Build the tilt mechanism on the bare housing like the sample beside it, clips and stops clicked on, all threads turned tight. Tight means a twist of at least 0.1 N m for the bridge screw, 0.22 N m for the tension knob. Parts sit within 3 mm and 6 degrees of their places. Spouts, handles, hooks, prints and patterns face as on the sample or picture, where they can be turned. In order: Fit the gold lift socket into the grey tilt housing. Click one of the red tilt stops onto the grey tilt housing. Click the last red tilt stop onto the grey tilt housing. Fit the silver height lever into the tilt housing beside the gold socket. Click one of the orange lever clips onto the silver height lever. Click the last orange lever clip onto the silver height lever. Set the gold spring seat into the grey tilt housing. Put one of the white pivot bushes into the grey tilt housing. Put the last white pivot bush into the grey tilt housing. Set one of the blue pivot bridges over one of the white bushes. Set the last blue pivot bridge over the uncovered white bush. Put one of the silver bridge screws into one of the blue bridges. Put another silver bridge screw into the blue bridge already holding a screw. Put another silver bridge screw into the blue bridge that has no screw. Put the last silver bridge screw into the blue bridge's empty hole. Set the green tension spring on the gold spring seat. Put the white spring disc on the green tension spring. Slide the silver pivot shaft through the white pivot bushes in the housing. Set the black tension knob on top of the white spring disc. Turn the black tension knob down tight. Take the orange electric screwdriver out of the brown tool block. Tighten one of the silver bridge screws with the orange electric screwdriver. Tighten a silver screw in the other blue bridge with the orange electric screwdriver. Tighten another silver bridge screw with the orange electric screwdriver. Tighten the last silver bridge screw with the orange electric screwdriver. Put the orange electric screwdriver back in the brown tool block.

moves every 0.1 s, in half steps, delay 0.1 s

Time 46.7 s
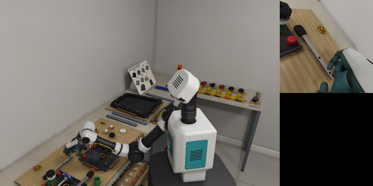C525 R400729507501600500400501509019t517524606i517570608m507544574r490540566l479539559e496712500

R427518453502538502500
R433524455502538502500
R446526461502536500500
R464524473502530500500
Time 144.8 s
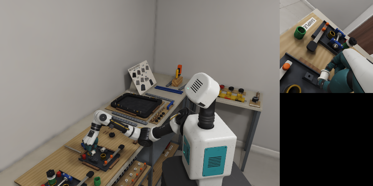C525 R431720508500600500453500412003t516535624i516561624m506545563r490543556l478541551e513701523

R501534496500498500500
R501534496
R501522496
R500510498
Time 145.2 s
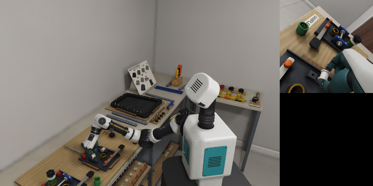C525 R431726508500600500453500412003t516535624i516561624m506545563r490543556l478541551e514703522

hold
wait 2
R504496499
R504498501500496500500
R504502503
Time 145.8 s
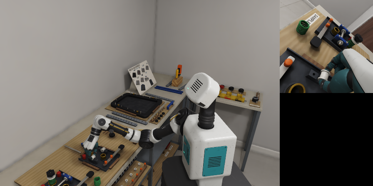C525 R431728508500600500453500412003t516535624i516561624m506545563r490543556l478541551e514703521

R504506503500496500500
R504506501
R502508498
R502506498
